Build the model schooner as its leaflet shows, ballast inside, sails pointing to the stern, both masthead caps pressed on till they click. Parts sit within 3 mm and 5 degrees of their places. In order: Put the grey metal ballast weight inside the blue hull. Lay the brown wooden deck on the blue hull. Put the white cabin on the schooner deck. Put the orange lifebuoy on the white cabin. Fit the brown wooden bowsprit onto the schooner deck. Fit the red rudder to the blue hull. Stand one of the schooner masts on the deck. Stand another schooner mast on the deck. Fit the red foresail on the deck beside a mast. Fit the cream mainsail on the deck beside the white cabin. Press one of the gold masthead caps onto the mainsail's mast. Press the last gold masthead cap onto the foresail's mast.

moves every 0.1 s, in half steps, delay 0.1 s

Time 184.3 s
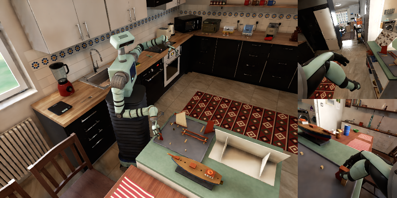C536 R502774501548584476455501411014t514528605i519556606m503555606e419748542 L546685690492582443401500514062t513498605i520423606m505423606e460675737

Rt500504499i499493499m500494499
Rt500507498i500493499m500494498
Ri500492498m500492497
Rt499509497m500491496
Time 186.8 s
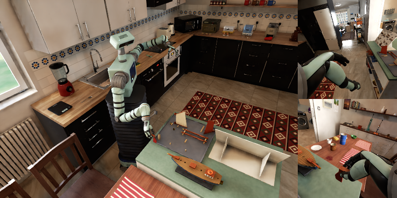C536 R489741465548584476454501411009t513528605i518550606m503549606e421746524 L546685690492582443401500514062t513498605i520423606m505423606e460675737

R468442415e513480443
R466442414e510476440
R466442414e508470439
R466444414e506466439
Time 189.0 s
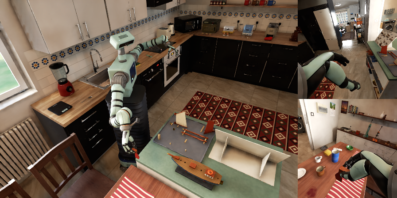C536 R465702405548584476454501411009t513528605i518550606m503549606e424716482 L546685690492582443401500514062t513498605i520423606m505423606e460675737

hold
R499496502
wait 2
B499499503
B498495511
B496489522
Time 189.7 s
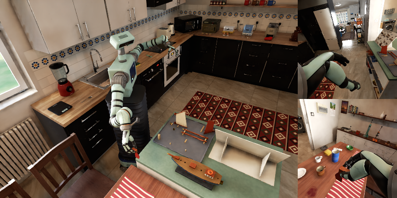C536 R467702406548584476455501411009t513528605i518550606m503549606e426716481 L545685690493582443401500513062t513498605i520423606m505423606e458675736

B493483533
B490478544
B489474553
B488470562
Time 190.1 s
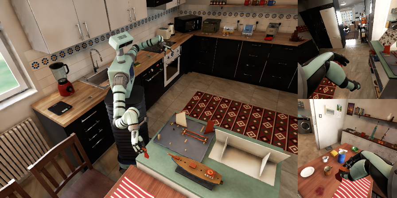C536 R485701403550584482465500406009t513528605i518550606m503549606e437716472 L531685695499582442400500502062t513498605i520423606m505423606e435675730

B487466568
B486464572
B485463576
B485462577
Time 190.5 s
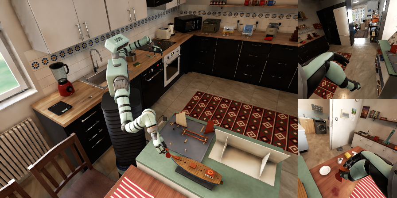C536 R518702404553584493486501401009t513528605i518550606m503549606e458716461 L501685699512582444402500480062t513498605i520423606m505423606e400675712

B486462576
B486464573
B487467568
B488470561
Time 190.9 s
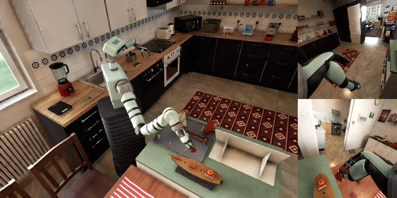C536 R554702413553584505509501400009t513528605i518550606m503549606e482716455 L470684696524582448409501458062t513498605i520423606m505423606e369675687

B489473554
B491478545
B493484534
B495489522
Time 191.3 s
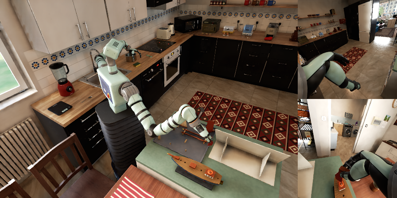C536 R577702423552584514524501403009t513528605i518550606m503549606e497716454 L450684690532582452417501445062t513498605i520423606m505423606e353675668

B498494511
hold
hold
hold
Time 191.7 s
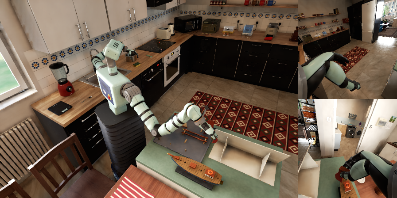C536 R581702426552584515527501404009t513528605i518550606m503549606e499716454 L446684689533582453418500442062t513498605i520423606m505423606e351675665

hold
hold
hold
R499502497e508508509 L499502497
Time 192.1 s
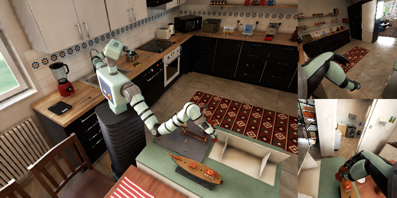C536 R581702426552584515527501404009t513528605i518550606m503549606e499716454 L446685689533582453418500443062t513498605i520423606m505423606e352675665

R500512500e519526525 L500514500e498510499
R499526502e526544536 L499528502e498522499
R499538502e527554539 L499540504e500534500
R501548503e526558541 L501548503e500544500
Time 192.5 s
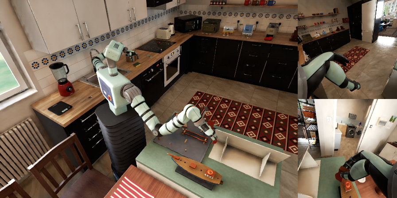C536 R581707426552584515527501404009t513528605i518550606m503549606e503725461 L446690689533582453418500443062t513498605i520423606m505423606e351680665

R501550503e525556538 L500548500e500546500
R500540500e523548531 L498542499e502544501
R498536499e523544527 L498538499e502542501
R498534499e523542527 L498536499e503540503
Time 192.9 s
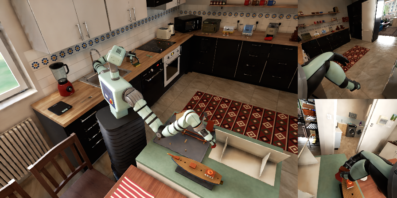C536 R581717426552584515527501404009t513528605i518550606m503549606e507734467 L447700690533582453418500443062t513498605i520423606m505423606e351688665

R498536499e523542527 L498536499e503542503
R498538499e523542527 L498536499e503544503
R498538499e524542529 L499538497e503546503
R500536500e528538531 L499536497e503544503
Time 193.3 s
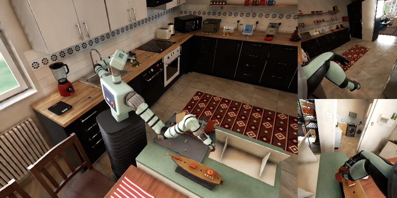C536 R581727426552584515527501404009t513528605i518550606m503549606e513746474 L447710690533582453418500443062t513498605i520423606m505423606e351700665

R498536499e529536533 L498536499e503544503
R498534499e534532537 L498534499e503544503
R498526499e540524537 L496524499e503540503
R497512497e540508537 L496512499e503528503
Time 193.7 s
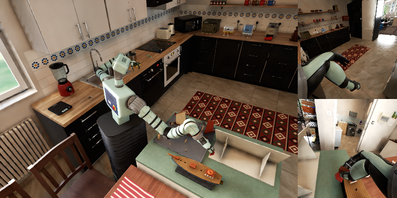C536 R581735426552584515527501404009t513528605i518550606m503549606e521753482 L447718690533582453418500442062t513498605i520423606m505423606e352710666

Re526494528 L497500497
hold
hold
hold
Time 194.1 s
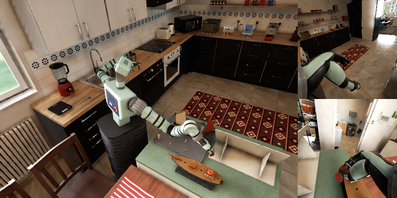C536 R581736426552584515527501404009t513528605i518550606m503549606e524752486 L447719689533582453418500443062t513498605i520423606m505423606e352711666

hold
R503500497500504500500
R505500491500508500500
R506502481498512499500
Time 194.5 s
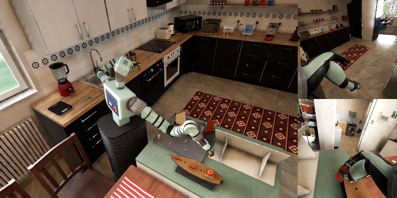C536 R581736425552584514525501403009t513528605i518550606m503549606e524752485 L447719689533582453418500443062t513498605i520423606m505423606e352711666

R510504470499518497500
R515506461499526497500
R521506456499530497500
R524506453497532497500
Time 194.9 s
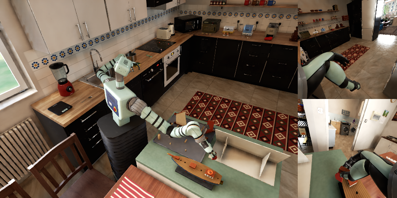C536 R585738418554584505509500400009t513528605i518550606m503549606e524750481 L447719689533582453418500443062t513498605i520423606m505423606e352711666

R522506453497534497500
R522506453497534497500
R523504451497534495500
R524504453497532495500
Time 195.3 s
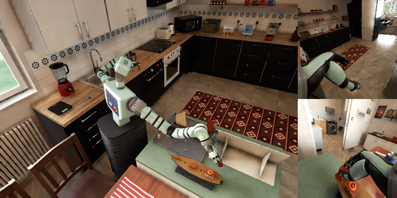C536 R590739409555583492487499401009t513528605i518550606m503549606e525747478 L447719689533582453418500443062t513498605i520423606m505423606e352711666

R524506453497532497500
R522510453497534497500
R522520455497532497500
R513544468499524497500
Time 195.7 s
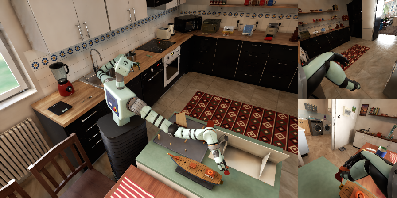C536 R596742397552582475460498408009t513528605i518550606m503549606e528733471 L447719689533582453418500443062t513498605i520423606m505423606e352711666

R504566482499514497500
R499568491
R496560499
R495548503
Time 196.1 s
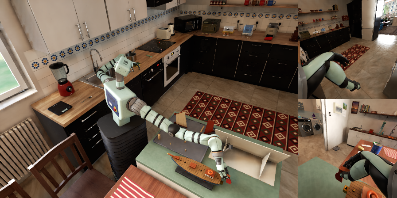C536 R597756393551581470452497412009t513528605i518550606m503549606e526735470 L447719689533582453418500443062t513498605i520423606m505423606e352711666

R495538503
R496524501
R497514501
R497504501
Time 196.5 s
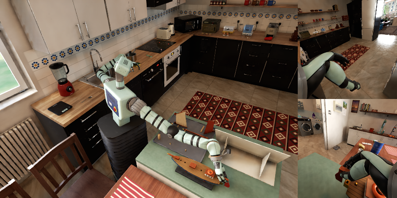C536 R597764393551581470452498412009t513528605i518550606m503549606e525738470 L447719689533582453418500443062t513498605i520423606m505423606e352711666

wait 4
R498496499
hold
R498496499
hold
hold
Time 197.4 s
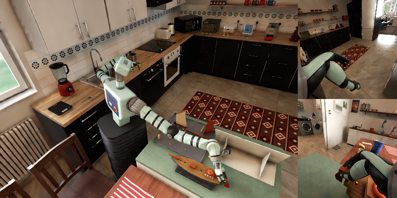C536 R597764393551581470452498412009t513528605i518550606m503549606e525738470 L447719689533582453418500443062t513498605i520423606m505423606e352711666

R493496502
R490496505
R489498507
R490500505e494516500
R493500502e495508496
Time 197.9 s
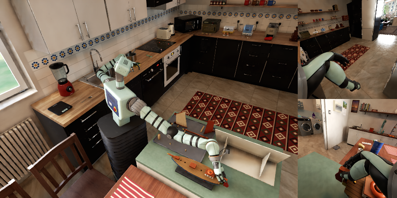C536 R596764394551581470452498412009t513528605i518550606m503549606e524741471 L447719689533582453418500443062t513498605i520423606m505423606e352711666

R496502499e499502496
R498500499
hold
hold
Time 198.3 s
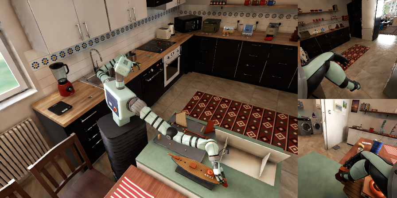C536 R595765394551581470452498412009t513528605i518550606m503549606e523742470 L447719689533582453418500443062t513498605i520423606m505423606e352711666

hold
hold
R499494502
R499496502
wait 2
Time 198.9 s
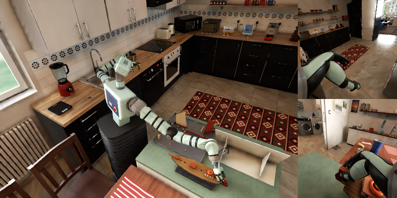C536 R595765395551581470452498412009t513528605i518550606m503549606e523742471 L447719689533582453418500443062t513498605i520423606m505423606e352711666

R496498499
hold
R498498499
hold
hold
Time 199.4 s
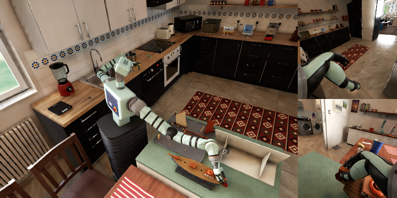C536 R595765395551581470452498412009t513528605i518550606m503549606e523742470 L447719689533582453418500443062t513498605i520423606m505423606e352711666

R498494499
R498494499502502501500
hold
R498498499500500500500
hold
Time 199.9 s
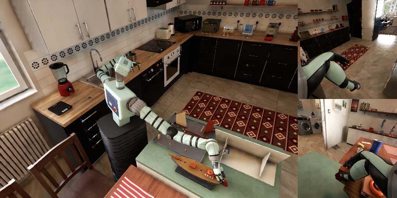C536 R595765395550581470451498413009t513528605i518550606m503549606e524741470 L447719689533582453418500443062t513498605i520423606m505423606e352711666

hold
hold
R496496501
R496496501501498498500
hold
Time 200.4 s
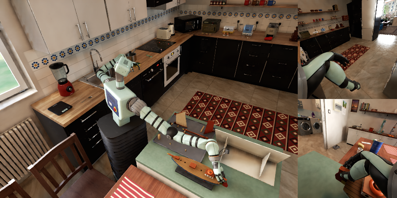C536 R595765395550581470452498412009t513528605i518550606m503549606e524742470 L447719689533582453418500443062t513498605i520423606m505423606e352711666

R498498499
hold
R498498499
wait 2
R500498500
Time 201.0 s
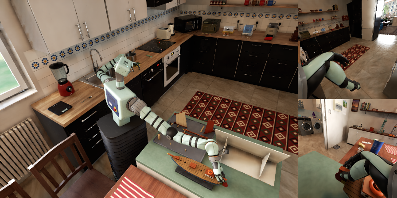C536 R595765395551581471452498412009t513528605i518550606m503549606e523742470 L447719689533582453418500443062t513498605i520423606m505423606e352711666

R503500499
R501500498
R498502499
R498504499
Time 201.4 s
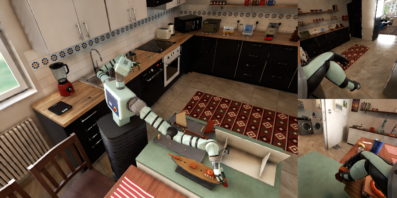C536 R596766394551581471452498412009t513528605i518550606m503549606e524741470 L447719689533582453418500443062t513498605i520423606m505423606e352711666

R498504499
hold
hold
hold
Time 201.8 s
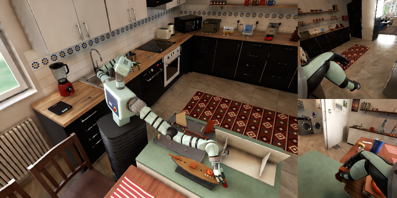C536 R596767394551581471452498412009t513528605i518550606m503549606e523741470 L447719689533582453418500443062t513498605i520423606m505423606e352711666

R498500499
R498504499
R498504499
R498506499
R498506499
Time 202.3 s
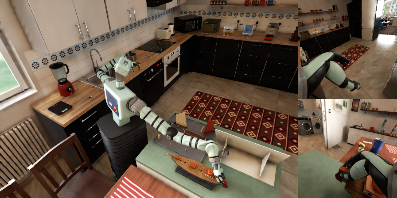C536 R596768394551581471452498412009t513528605i518550606m503549606e523742470 L447719689533582453418500443062t513498605i520423606m505423606e352711666

R498506499
R498504499
hold
hold
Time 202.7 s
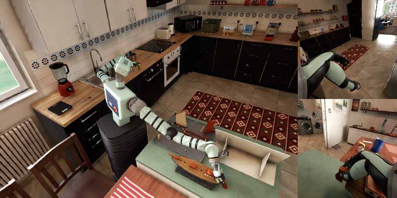C536 R596770394551581471452498412009t513528605i518550606m503549606e523742470 L447719689533582453418500443062t513498605i520423606m505423606e352711666

Rt498503500i500496499m500499500
Rt499501500i500498500
Rt500500499i500501500m500501500
Rt501500500i500502500
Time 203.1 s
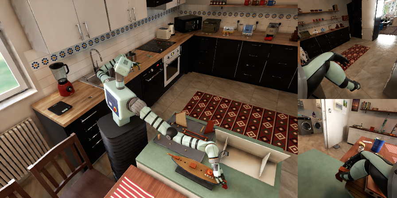C536 R596770394551581471452498412011t512526606i519550606m503549606e523742470 L447719689533582453418500443062t513498605i520423606m505423606e352711666

Rt500499500i500503500m500502500
Rt500498500i499503500m500502500
Rt500496499i499506499m500505499
Rt500495499i501506499m501506499
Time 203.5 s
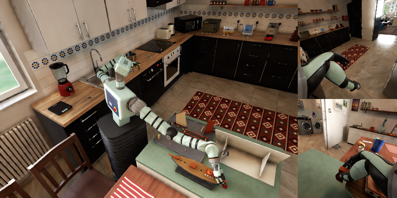C536 R596770394551581471452498412015t513524605i518554606m503552606e523742470 L447719689533582453418500443062t513498605i520423606m505423606e352711666

Rt500497499i502504499
Ri502501500m501503500
Rm501501500
hold
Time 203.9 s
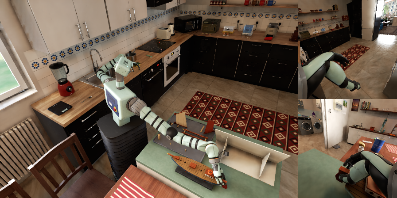C536 R596770394551581471452498412024t513521604i520558606m505557605e523742470 L447719689533582453418500443062t513498605i520423606m505423606e352711666

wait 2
R497496501
R496492501
R496484501
R496474501
R495464503
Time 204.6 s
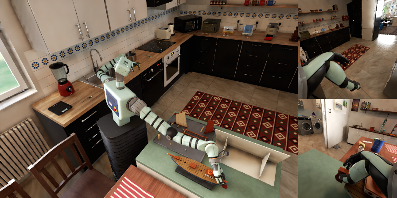C536 R595768394551581471452498412024t513521604i520558606m505557605e523742470 L447719689533582453418500443062t513498605i520423606m505423606e352711666

R492456510497494501500
R492450518497488503500
R491458527499480504500
R490468535498472506500
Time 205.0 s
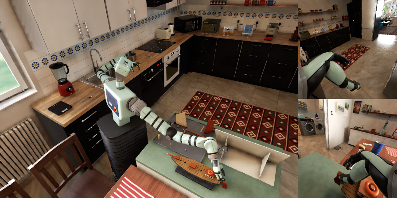C536 R594759398552581473458497409024t513521604i520558606m505557605e522746473 L447719689533582453418500443062t513498605i520423606m505423606e352711666

R491476539496468505500
R493480540496466505500
R493484538496468507500e479528506
R495486534496470507500
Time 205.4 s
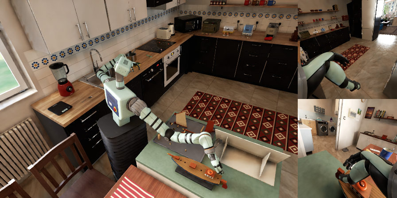C536 R593754407553583484482492402024t513521604i520558606m505557605e518754476 L447719689533582453418500443062t513498605i520423606m505423606e352711666

R494488530498474506500
R495490526499478504500
R497492520499482502500
R497492516499486502500
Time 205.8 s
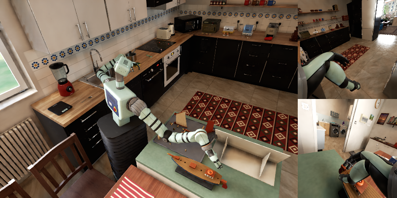C536 R592752413552585491499490401024t513521604i520558606m505557605e516756477 L447719689533582453418500443062t513498605i520423606m505423606e352711666

R497496509499490502500
R496496505
R497496501500498500500
hold
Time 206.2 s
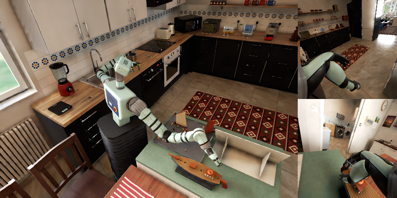C536 R592752416552585494507489401024t513521604i520558606m505557605e516757477 L447719689533582453418500443062t513498605i520423606m505423606e352711666

hold
R497494503500496500500t500502500i500497500m500498500
R496492511497490501500t500503500m500499500
R494492519495482503500t501509498i499495499m500496499
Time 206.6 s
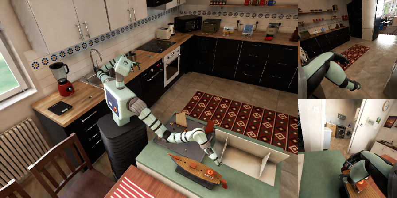C536 R591751417552586495511488401021t513522604i520556606m505556605e515758477 L447719689533582453418500443062t513498605i520423606m505423606e352711666

R492494529494474504500t500501500i500498500m500499500
R490496541492466504500t501506499i500496499m500496499
R490500547490458505500t500497501i501501500m500500501e467526493
R489500551488454504500i500502500
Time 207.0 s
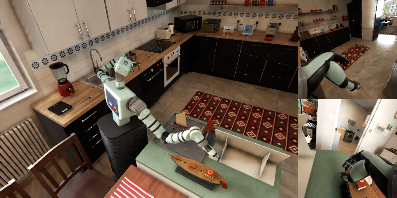C536 R590751426549587502535482408013t513527604i520552605m505553605e510762477 L447719689533582453418500443062t513498605i520423606m505423606e352711666

R488502553488452504500
R488502553489452507500
R488504553489452507500
R490504554489452507500
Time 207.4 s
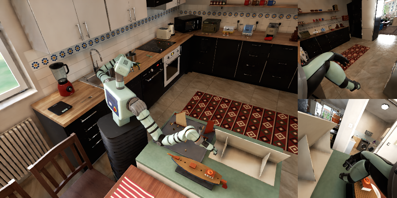C536 R587752438543590510566476428018t513524604i520555605m505554606e504766475 L447719689533582453418500443062t513498605i520423606m505423606e352711666

R490504554489454507500
R488506553490454505500
R488508555490452505500
R490508554489452507500
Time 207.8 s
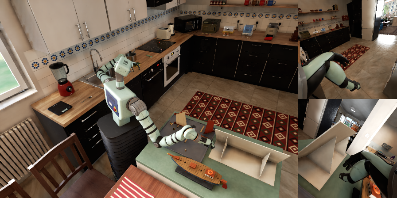C536 R585754451534593515587475458018t513524604i520555605m505554606e499768473 L447719689533582453418500443062t513498605i520423606m505423606e352711666

R490508554489452507500
R490510554489452507500
R490510554490452505500
R490512556490452505500
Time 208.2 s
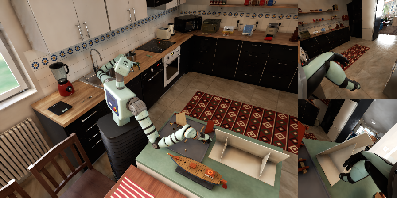C536 R583757463524596516597477494018t513524604i520555605m505554606e497768470 L447719689533582453418500443062t513498605i520423606m505423606e352711666

R490512556489452507500
R490514556489454507500e504494493
R490514556489454507500e509494499
R490516556489452507500e510492497
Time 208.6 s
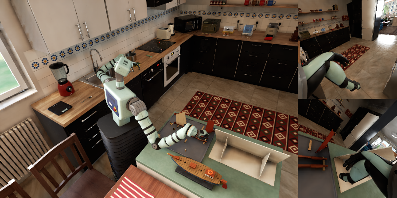C536 R581760475514598514594482530018t513524604i520555605m505554606e497766469 L447719689533582453418500443062t513498605i520423606m505423606e352711666

R490518556489452507500e512490496
R490518554489454507500e513490498
R490518554487454506500e517490499
R490520554490456505500e516492503
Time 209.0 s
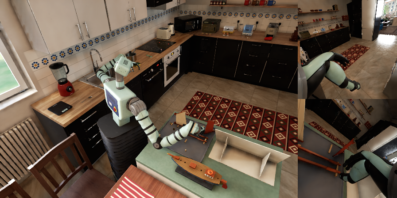C536 R578765488505600507578491562018t513524604i520555605m505554606e500764468 L447719689533582453418500443062t513498605i520423606m505423606e352711666

R490520549492458506500e517494506
R490524541492464506500
R493528533492472504500
R494530523495482503500
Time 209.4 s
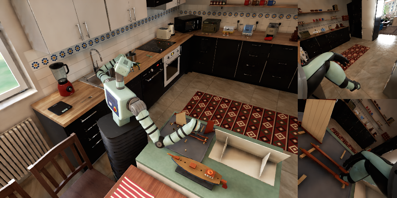C536 R577771497500600501558499581018t513524604i520555605m505554606e503764470 L447719689533582453418500443062t513498605i520423606m505423606e352711666

R496530511499490502500
R497524503500496500500
R498514499
R499506497
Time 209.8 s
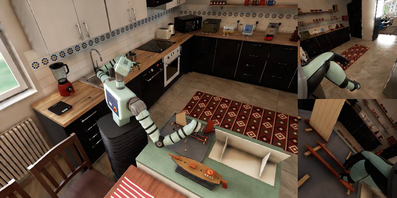C536 R576777499500600500554500584018t513524604i520555605m505554606e502765472 L447719689533582453418500443062t513498605i520423606m505423606e352711666

hold
hold
hold
R500502500
R501512498
